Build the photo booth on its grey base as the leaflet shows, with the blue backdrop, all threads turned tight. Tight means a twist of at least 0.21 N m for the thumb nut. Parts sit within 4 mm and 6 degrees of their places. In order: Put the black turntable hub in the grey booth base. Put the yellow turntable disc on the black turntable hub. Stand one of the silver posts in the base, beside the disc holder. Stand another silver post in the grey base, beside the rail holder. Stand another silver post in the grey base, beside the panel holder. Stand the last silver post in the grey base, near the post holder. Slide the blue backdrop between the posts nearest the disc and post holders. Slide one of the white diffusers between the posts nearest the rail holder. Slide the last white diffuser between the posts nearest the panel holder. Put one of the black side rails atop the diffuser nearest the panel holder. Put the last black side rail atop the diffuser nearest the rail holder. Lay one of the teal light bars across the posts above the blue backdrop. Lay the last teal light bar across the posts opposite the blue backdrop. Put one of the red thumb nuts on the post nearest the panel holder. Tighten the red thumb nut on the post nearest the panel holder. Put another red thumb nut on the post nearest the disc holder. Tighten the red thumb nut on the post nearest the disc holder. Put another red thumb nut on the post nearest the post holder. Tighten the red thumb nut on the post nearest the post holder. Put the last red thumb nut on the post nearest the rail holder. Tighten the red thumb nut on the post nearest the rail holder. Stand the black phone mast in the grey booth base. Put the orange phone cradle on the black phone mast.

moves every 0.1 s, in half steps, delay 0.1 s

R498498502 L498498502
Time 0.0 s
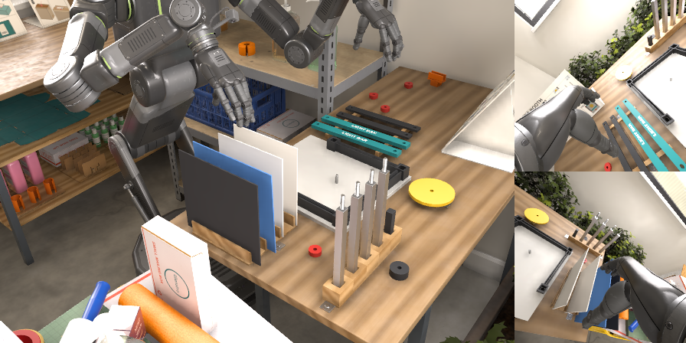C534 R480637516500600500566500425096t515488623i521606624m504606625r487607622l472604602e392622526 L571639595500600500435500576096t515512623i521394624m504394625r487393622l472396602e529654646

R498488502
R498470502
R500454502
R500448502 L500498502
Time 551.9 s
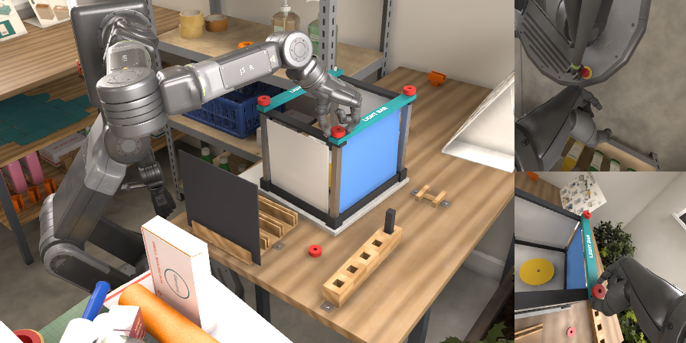C534 R536640495502600501598497521019t515523625i515570625m507544574r490540566l479539560e446596447 L396810656490568573471428563027t515483624i515424626m507456574r490460566l479461559e385684648

hold
R500498498
hold
hold
R500500502498500502500
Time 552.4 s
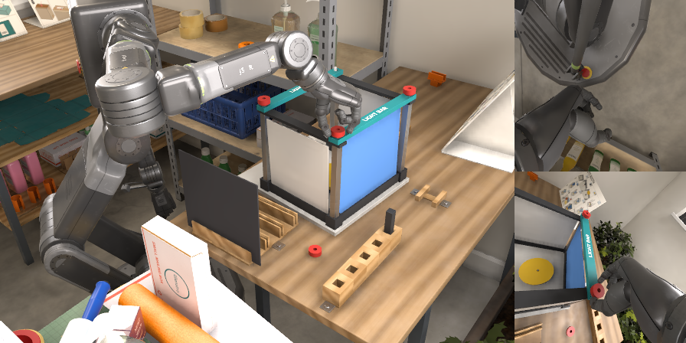C534 R536640495503600501598497521019t515523625i515570625m507544574r490540567l479539560e445595447 L396810656490568573471428563027t515483624i515424626m507456574r490460566l479461559e385684648

hold
hold
hold
R502498502500500498500t500505500i500495500
Rt500506500
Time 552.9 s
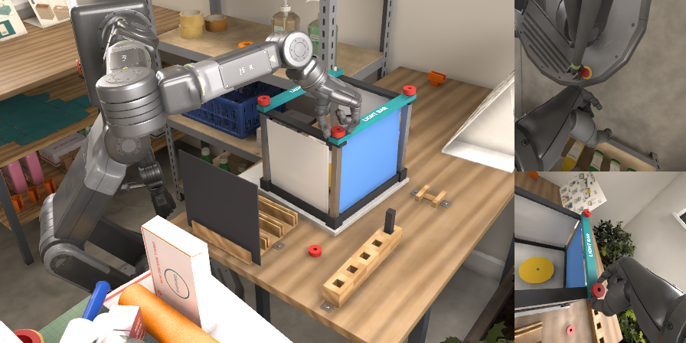C534 R536640494502600500598498521019t515523625i515570625m507544574r490540567l479539560e445596447 L396810656490568573471428563027t515483624i515424626m507456574r490460566l479461559e385684648

Ri500494500
R504498503t500500499i500494500
R504498503t501508498i501493498r500500499l500500499
Rt502523493i503481493m500500498r500500497l500500497
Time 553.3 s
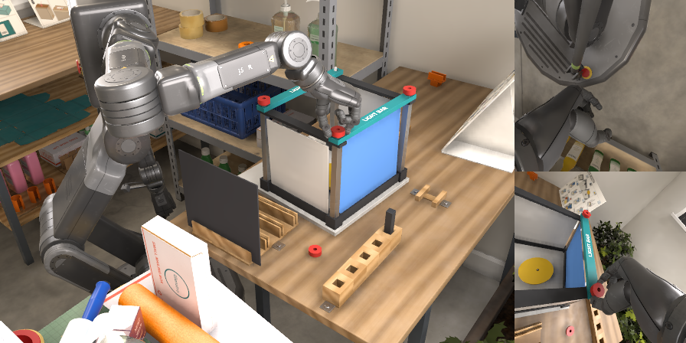C534 R536640494503600500598497521014t515525625i515565626m507544574r490540567l479539560e445595447 L396810656490568573471428563027t515483624i515424626m507456574r490460566l479461559e385684648

Rt504536486i506471486m500500497l501500497
R502498502500508500500t504538484i506468484m500500497r500500497
R502498502502520500500m500500497r500500497l501501497
R501496504502530500500m500500497r500500497
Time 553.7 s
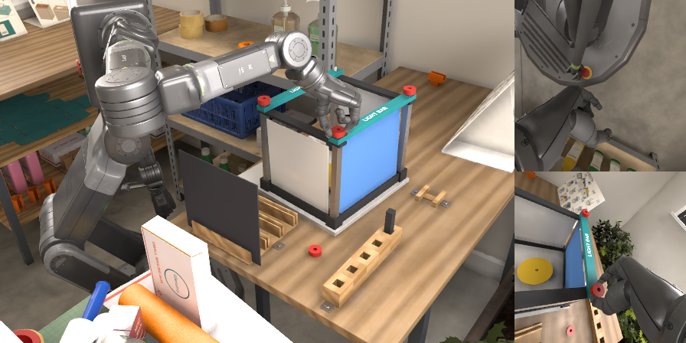C534 R536640494503600500598497517011t515527624i515563625m507544571r490540563l479539557e445595447 L396810656490568573471428563027t515483624i515424626m507456574r490460566l479461559e385684648

R501498504500534500500i506468484m500500497r500500497l500500498
R503498504498536500500m500500497r500500497l500500498
R504498503500536500500
R502498502500536500500t509537484m500500497r500501497l500501498
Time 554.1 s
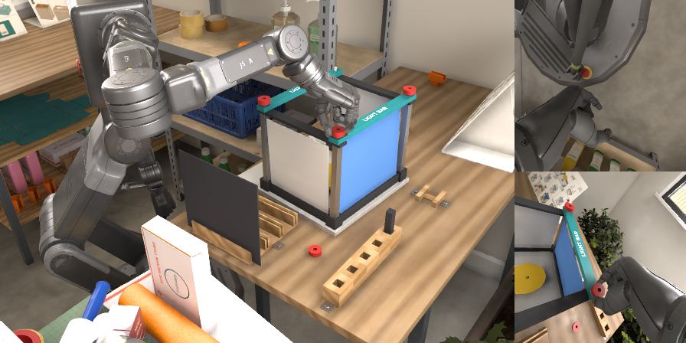C534 R536640495503600500600497494011t512527624i516563625m507544567r490540559l479540554e447596447 L396810656490568573471428563027t515483624i515424626m507456574r490460566l479461559e385684648

R502498502500534500500
R502498502498534500500m500500497l500501498
R502498502500536500500i506468485m500501498r499501499
R502498502500536502500
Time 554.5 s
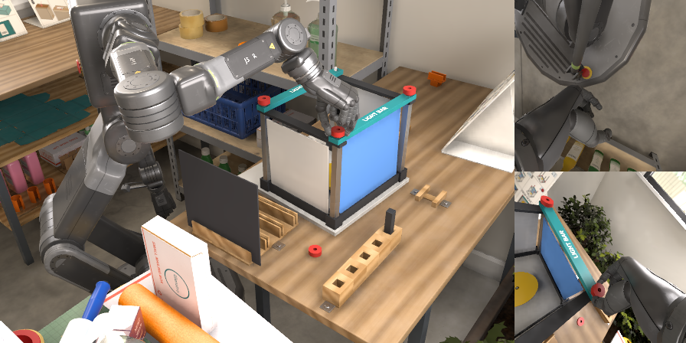C534 R536640494503600500596497471011t512527624i516563625m507544564r491541557l478541552e452599448 L396810656490568573471428563027t515483624i515424626m507456574r490460566l479461559e385684648

R502498502500536502500
R502498502498534500500t510537484r500502499
R502498502498536500500
R501498504500530500500
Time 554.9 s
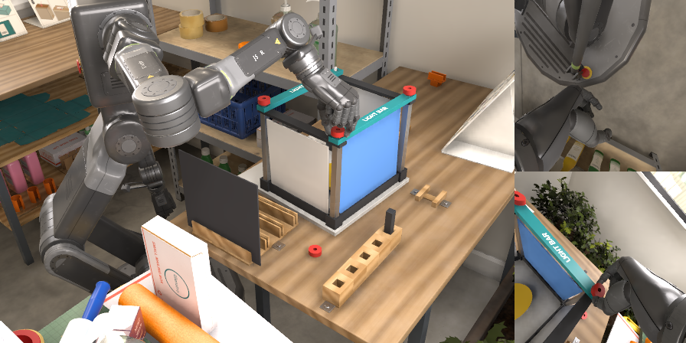C534 R536640494503600499586497449011t512528624i516563625m507545563r490542556l478541551e458602450 L396810656490568573471428563027t515483624i515424626m507456574r490460566l479461559e385684648

R501498504500522500500
R501498504500516500500
R502498502500512502500
R502498502500512502500
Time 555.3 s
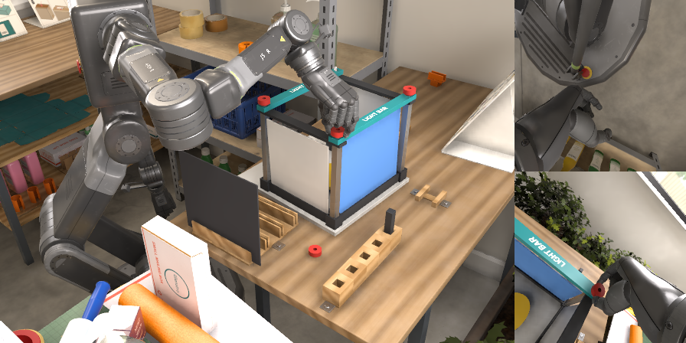C534 R536640494503600499577498437011t511528624i516563625m507545563r490543556l478541551e463605452 L396810656490568573471428563027t515483624i515424626m507456574r490460566l479461559e385684648

R501498504498512500500t512537484
R501498504498512500500
R502498502500512500500
R502498502500512500500
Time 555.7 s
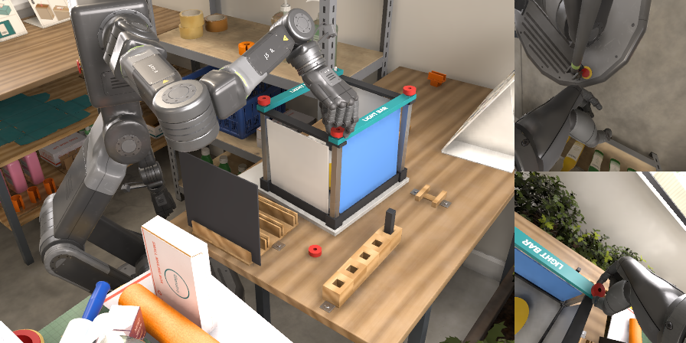C534 R536640494502600498573497431011t511528624i516563625m507545563r490543556l478541551e465606454 L396810656490568573471428563027t515483624i515424626m507456574r490460566l479461559e384684648

R502498502500514500500
R501498504500514502500t513537483i506469485
R501498504500514502500
R501498504500510500500
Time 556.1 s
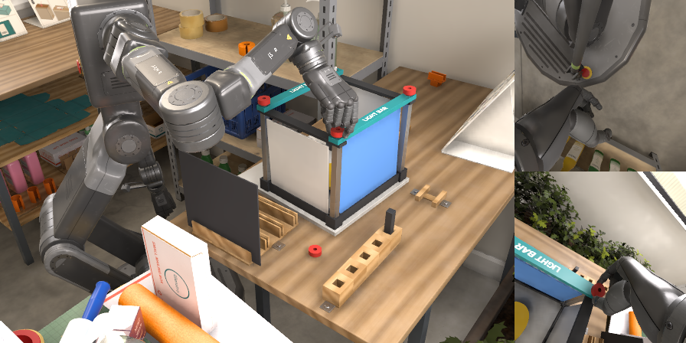C534 R536640494502600499567498425011t511528624i516563625m507545563r490543556l478541551e468607455 L396810656490568573471428563027t515483624i515424626m507456574r490460566l479461559e384684648

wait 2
Rt511528490i504475490
Rt504510498i501491498
Rt500499500i500501500
Rt500499500
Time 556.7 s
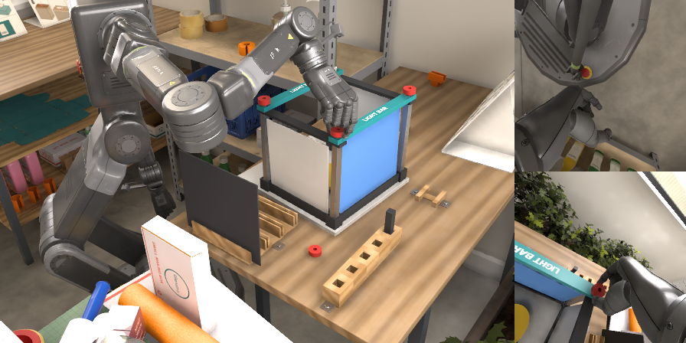C534 R536640494502600499564498423012t512527624i515564625m507545563r490543556l478541551e469608456 L396810656490568573471428563027t515483624i515424626m507456574r490460566l479461559e384684648

Rt501499500i500501500
Rt501498500i500502500
Rt502494500i501505500m500500502r500499501l500499501
Rt502495500i500507500m500499506r500499502l501498503
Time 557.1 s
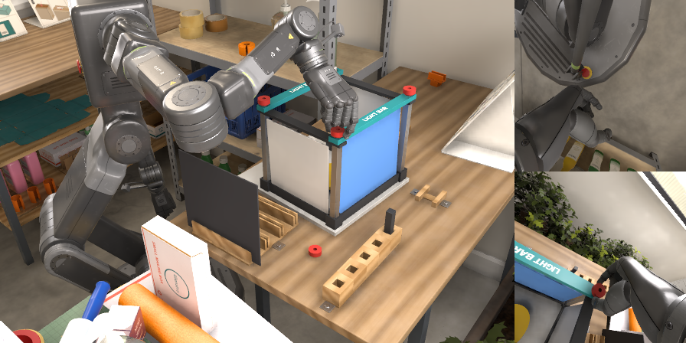C534 R536640495502600499564498423016t511525624i515567625m507545563r490543556l478541551e469608456 L396810656490568573471428563027t515483624i515424626m507456574r490460566l479461559e384684648

Rt503497500i500504500r500498506l500498505
R502498502t502500500m499500506r500499504
Rm499500506l500500502
Rt501501500r500500502l501500502
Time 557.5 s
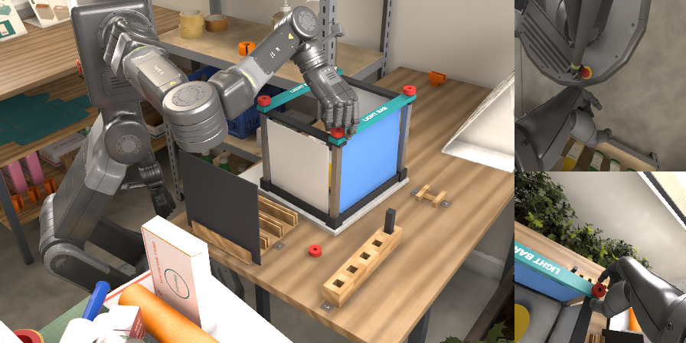C534 R536640494502600499564498423022t514521624i515572625m506544570r490541561l478539556e469608456 L396810656490568573471428563027t515483624i515424626m507456574r490460566l479461559e384684648

Rm500500502
Rm500500501r500500502
Rr500500502l500500502
Rr500500502
R500498502498494500500r500500502
R500500502498486502500l500500501
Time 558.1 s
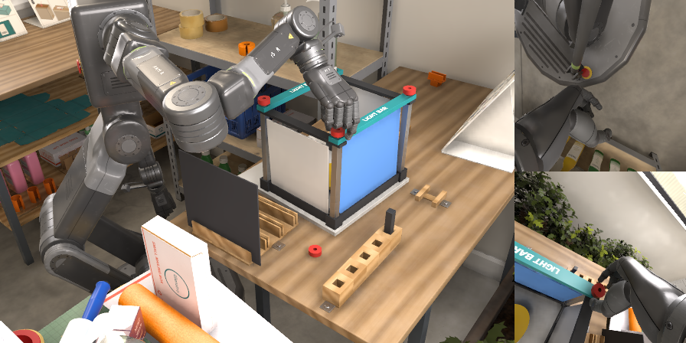C534 R536640494502600499564498423022t515521624i515572625m506543574r490541564l478539559e469608456 L396810656490568573471428563027t515483624i515424626m507456574r490460566l479461559e384684648

R500500502498468502500r500499501
R500500502500444502500
R500498502500426500500
R500496502500422500500
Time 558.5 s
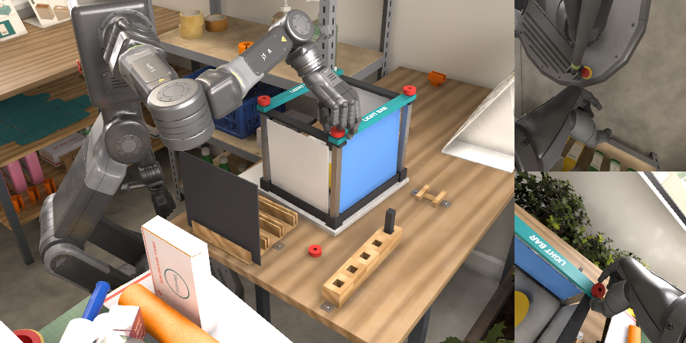C534 R536640494501600498582498444022t515521624i515572625m506543574r490540566l478539560e463605453 L396810656490568573471428563027t515483624i515424626m507456574r490460566l479461559e384684648

R502498502500420500500
R502498502502420500500e434468481
R502498502502424498500t500502500i500498500
R502496502502434498500t501509498i501491498m500500499r500500499l501500499
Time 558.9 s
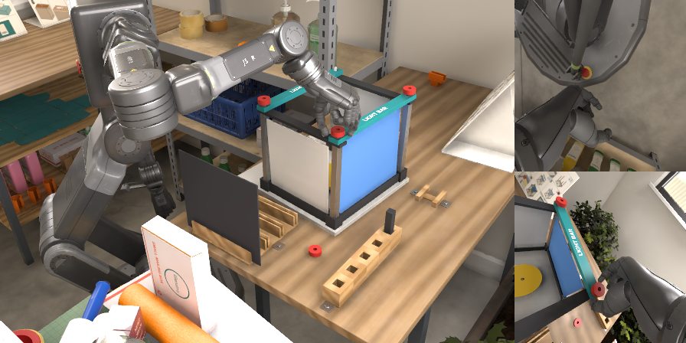C534 R535640494501600499600499494021t515521624i515572625m506543574r490540566l478539560e450597448 L396810656490568573471428563027t515483624i515424626m507456574r490460566l479461559e384684648

R504496503502454498500t500503500i500497500m500500501r500501500l501500500
R504498503502478500500t500509498i500491498m500500498r500501498l500501499
R504498503500494500500t499497501i499503501m500500501r500500501l500500501
hold
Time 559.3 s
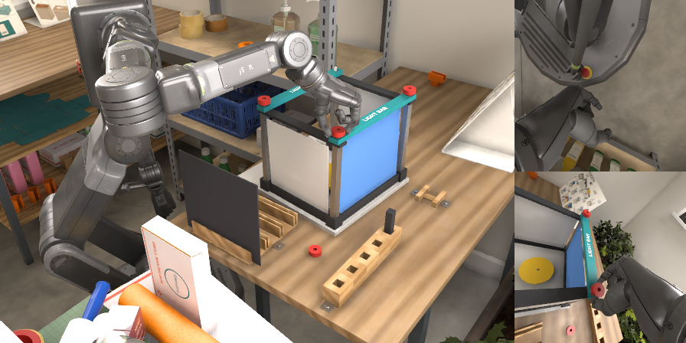C534 R536640494502600500598498521013t516526624i515566625m506543573r490541565l479539559e445595447 L396810656490568573471428563027t515483624i515424626m507456574r490460566l479461559e384684648

R502498502t499496501i499505501
Rt500499500i500498500
Ri500494500
Rt500501500
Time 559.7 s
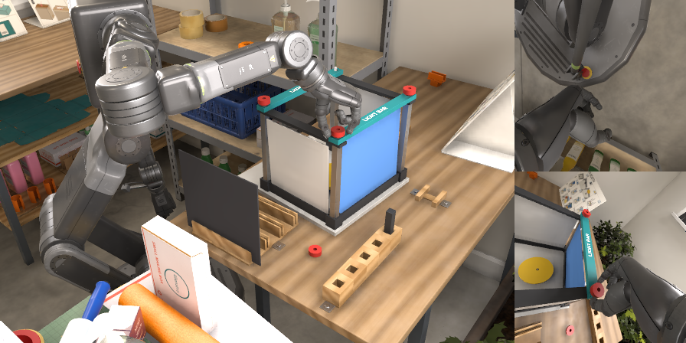C534 R536640494502600500598498520018t515523624i515569626m506543574r490540566l479539560e445595447 L396810656490568573471428563027t515483624i515424626m507456574r490460566l479461559e384684648

Ri500494500
Rt500501500i500498499
Rt501510498i502490497m500500499r500500499l500500499
Rt501520495i503480493m500500497r500500497l501500497
Rt501520494i503480493
Rt501520494i503479492m500500497r500500497l501500497
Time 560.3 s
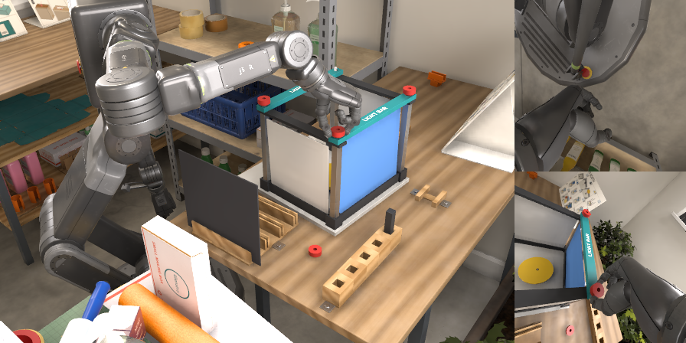C534 R536640494502600500598498520013t515526624i516564625m506543573r490540565l479539559e445595447 L396810656490568573471428563027t515483624i515424626m507456574r490460566l479461559e384684648

Rt502521494i504478492m500500497r500500497l501500497
Rm500500497r500500497
Rt501522493i504477491m500500497r500500497l500500498
Rt502524492i504475490m500500497r500500497l500500498
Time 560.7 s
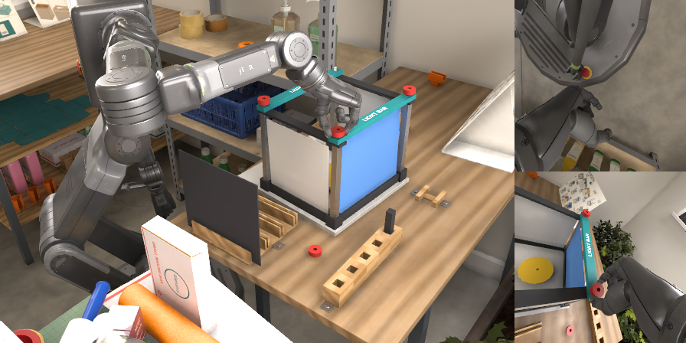C534 R536640494502600500598498520012t516526624i516564625m506544569r491540561l480539555e445595447 L396810656490568573471428563027t515483624i515424626m507456574r490460566l479461559e384684648

Rt502528490i505472488m500500497l500501498
Ri505471488m500500497r499501498l500501498
R502498502500502500500i506471487m500500497
R501498504500512500500t502530489i505469486m500501498l500501499
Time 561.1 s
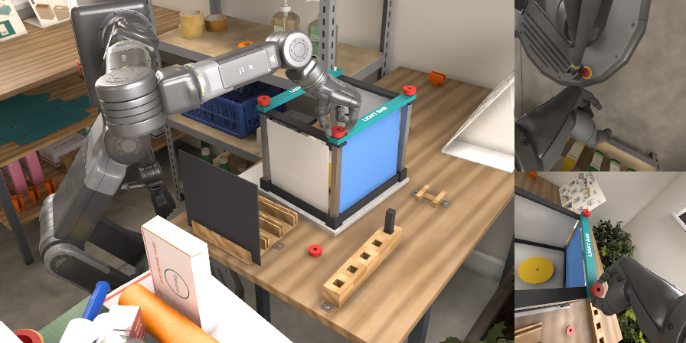C534 R536640494502600500598498520012t516527624i516564625m506544565r490540558l479540552e445595447 L396810656490568573471428563027t515483624i515424626m507456574r490460566l479461559e384684648

R501498504500526500500t502533486i506466483m500501498r500501499
R501498504500534500500t503533486l500501499
R501498504500534500500t505534486r500501499l500501499
R502498502500534500500r500501499
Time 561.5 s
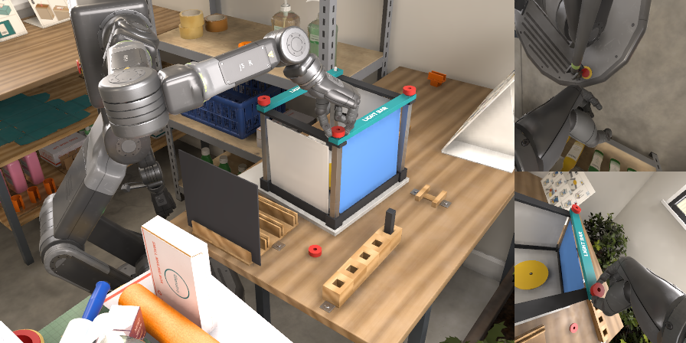C534 R536640494502600500600498503012t512527624i516563625m506545563r490541557l478541551e446596447 L396810656490568573471428563027t515483624i515424626m507456574r490460566l479461559e384684648

R500498502500534500500
R500498502498536500500
R500498502498536500500t511534486r500501500
R502498502500536502500
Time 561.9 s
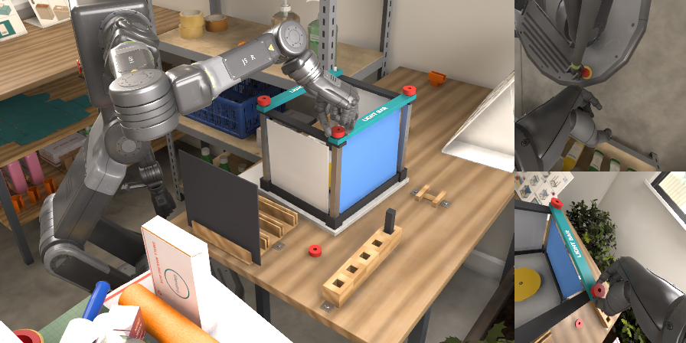C534 R536640495503600499598497480011t508528623i517562625m506545563r490542556l478542551e450597448 L396810656490568573471428563027t515483624i515424626m507456574r490460566l479461559e384684648

R500498500500536502500t515534486
R500498500500536502500
R500498502498534500500t518534486i504468484
R500498502498526500500
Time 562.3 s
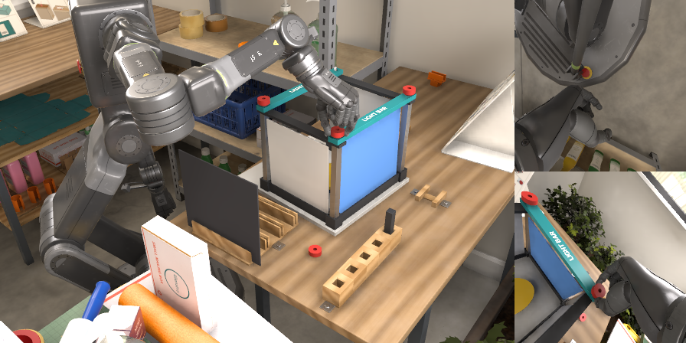C534 R536640494502600499590498457010t506528623i518562625m506545563r490543556l478542551e456601450 L396810656490568573471428563027t515483624i515424626m507456574r490460566l479461559e384684648

R500498502498520500500t519534485
R500498502500514502500
R500498502500498500500t520535485
hold
